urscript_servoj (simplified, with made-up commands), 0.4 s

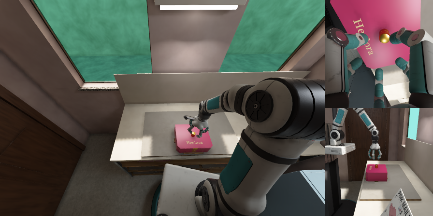R joints -5 14 130 0 36 64, 452 37 224, 0 0 -100, 52 -85 0, 69, tips 0 -43 146, 41 -14 146, 25 34 146, -25 35 147, -41 -13 146. Torso joints 738. Base. Camera 18 202 921, 64 13 -75, 20 -98 0
servoj([-0.0923, 0.2372, 2.2702, 0.0011, 0.6293, 1.1143])
rq_move(144)
set_thumb([0.000, -0.043, 0.146])
set_index([0.041, -0.014, 0.146])
set_middle([0.025, 0.034, 0.146])
set_ring([-0.025, 0.035, 0.147])
set_little([-0.041, -0.013, 0.146])
set_torso([0.738])
set_base([0.000, 0.000, 0.0000])

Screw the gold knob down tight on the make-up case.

servoj([-0.0948, 0.0966, 2.3246, 0.0008, 0.7212, 1.1174])
rq_move(143)
set_index([0.042, -0.014, 0.147])
set_middle([0.025, 0.034, 0.147])
set_little([-0.041, -0.013, 0.147])
set_base([0.000, 0.000, 0.0001])
